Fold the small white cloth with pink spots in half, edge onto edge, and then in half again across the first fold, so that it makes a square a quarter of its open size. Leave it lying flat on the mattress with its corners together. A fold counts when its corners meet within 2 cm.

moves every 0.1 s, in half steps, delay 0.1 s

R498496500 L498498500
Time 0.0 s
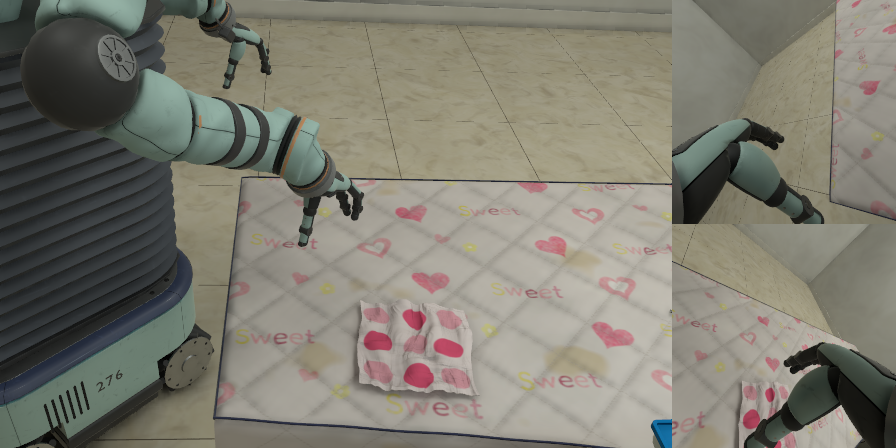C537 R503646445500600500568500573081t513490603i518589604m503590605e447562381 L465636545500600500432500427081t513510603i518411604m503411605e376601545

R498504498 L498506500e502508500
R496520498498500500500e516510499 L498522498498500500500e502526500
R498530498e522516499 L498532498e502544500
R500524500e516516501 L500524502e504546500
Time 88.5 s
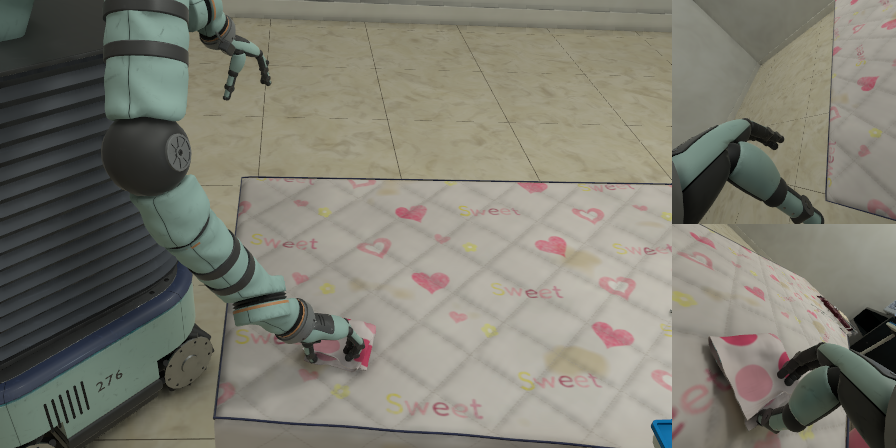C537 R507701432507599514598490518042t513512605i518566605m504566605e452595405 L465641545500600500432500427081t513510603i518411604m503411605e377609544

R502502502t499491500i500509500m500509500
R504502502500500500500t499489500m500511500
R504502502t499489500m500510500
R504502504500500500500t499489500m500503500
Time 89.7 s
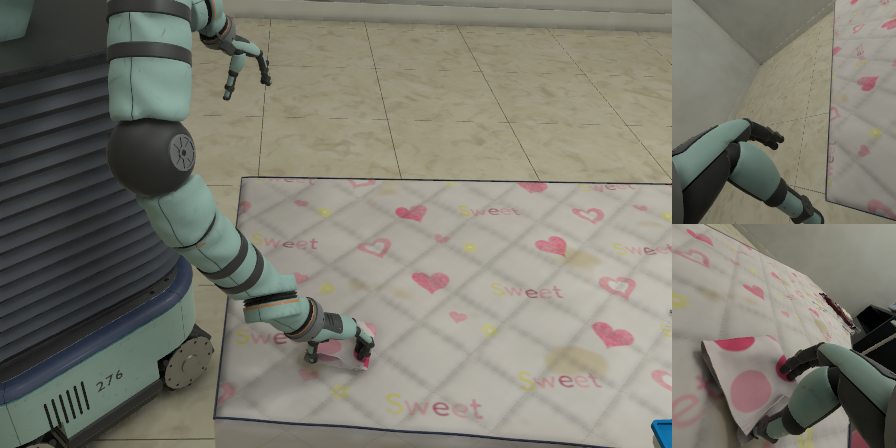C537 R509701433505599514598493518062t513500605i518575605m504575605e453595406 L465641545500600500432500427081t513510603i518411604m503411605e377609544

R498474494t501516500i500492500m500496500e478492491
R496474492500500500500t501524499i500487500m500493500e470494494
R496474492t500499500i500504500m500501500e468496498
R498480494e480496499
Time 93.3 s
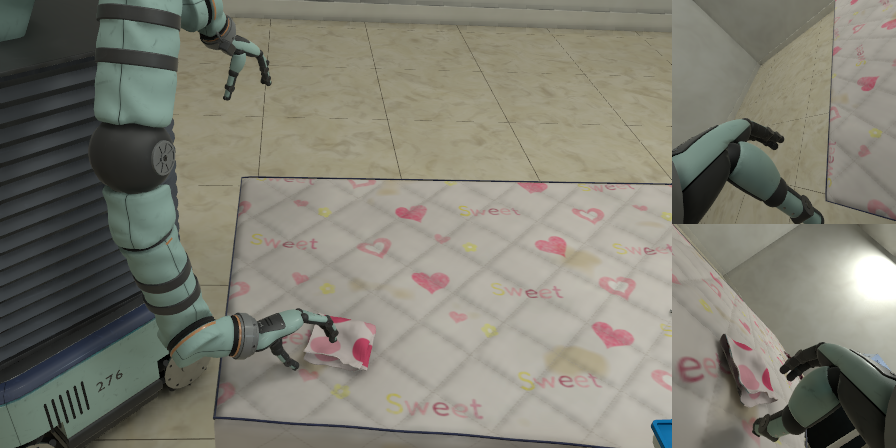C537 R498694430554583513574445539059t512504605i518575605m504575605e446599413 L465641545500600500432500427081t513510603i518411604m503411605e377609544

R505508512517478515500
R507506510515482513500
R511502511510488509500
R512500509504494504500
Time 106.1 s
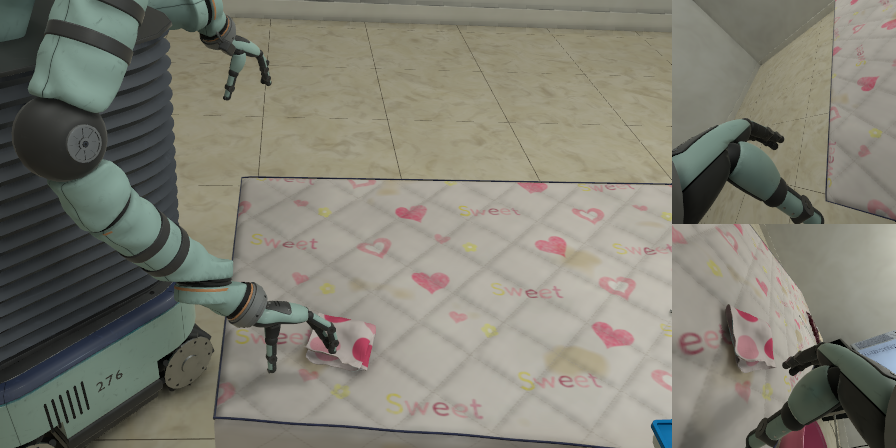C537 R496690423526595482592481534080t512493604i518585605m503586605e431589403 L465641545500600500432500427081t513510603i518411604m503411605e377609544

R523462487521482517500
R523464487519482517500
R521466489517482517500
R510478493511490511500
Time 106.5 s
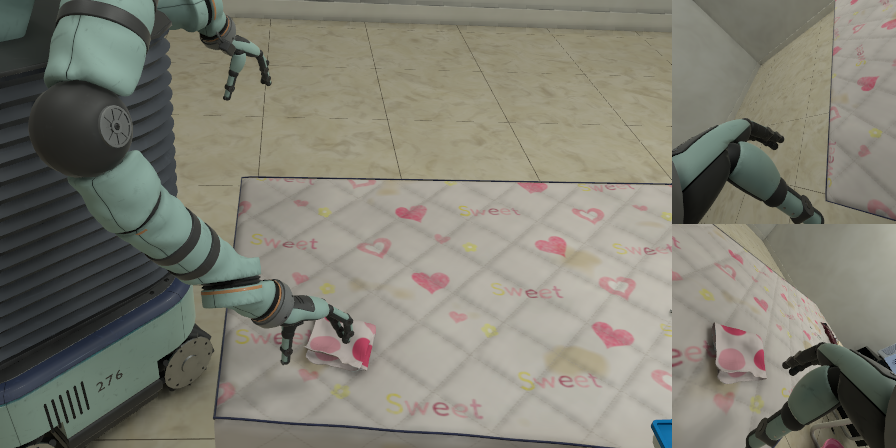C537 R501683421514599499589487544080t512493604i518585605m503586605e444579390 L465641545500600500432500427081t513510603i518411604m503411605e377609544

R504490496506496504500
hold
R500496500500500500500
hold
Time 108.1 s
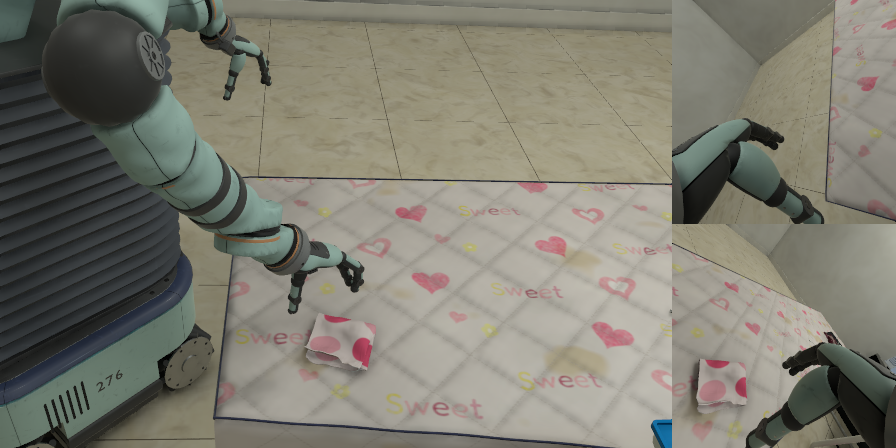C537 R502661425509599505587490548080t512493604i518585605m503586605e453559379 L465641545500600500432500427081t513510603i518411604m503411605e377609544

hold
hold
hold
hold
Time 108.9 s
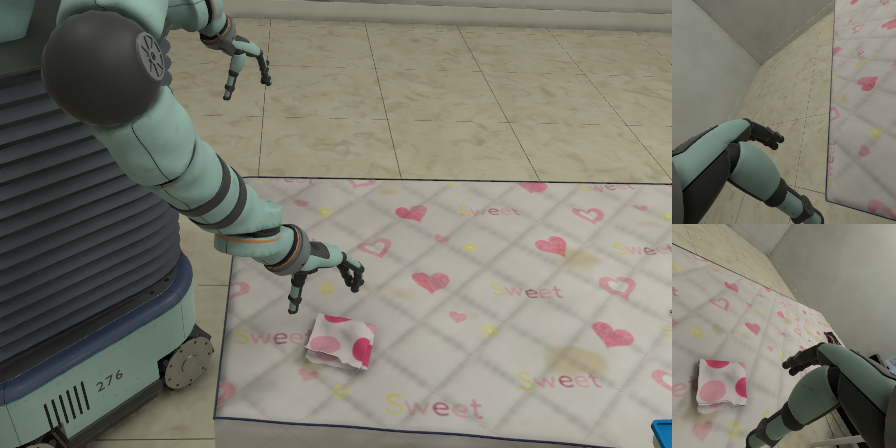C537 R502661425509599505587490548080t512493604i518585605m503586605e453559379 L465641545500600500432500427081t513510603i518411604m503411605e377609544

done
